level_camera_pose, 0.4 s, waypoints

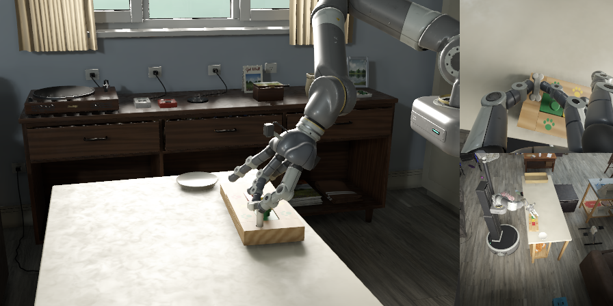R 73 463 1112, -55 81 -21, -38 -2 93, 10, tips 0 -17 175, 30 110 169, 0 16 178, -30 104 172. Base. Camera 563, 0 30 95, 100 0 0
R518616528445581479462498593010t500500500i500500500m500500500r500500500 B500500500

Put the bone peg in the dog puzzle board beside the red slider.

R518603543444581480464498593000t500504499i500499501m500492497r500496502
